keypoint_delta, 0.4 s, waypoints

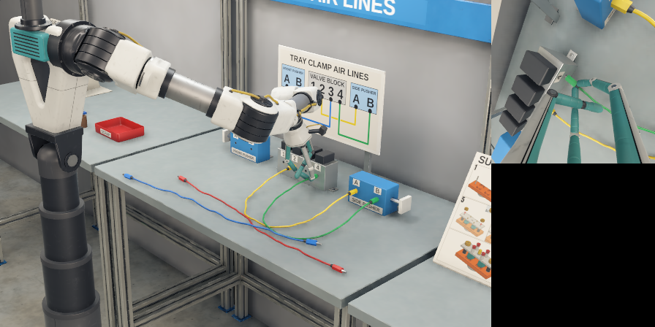R 196 925 2167, 29 91 29, -65 41 -64, 40, tips 0 53 154, 9 11 199, -7 9 199. Base. Camera 980, 0 38 93, 100 0 0

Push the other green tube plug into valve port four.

R514496512495502495508495508t500500500i490492496m511492496 B500500500
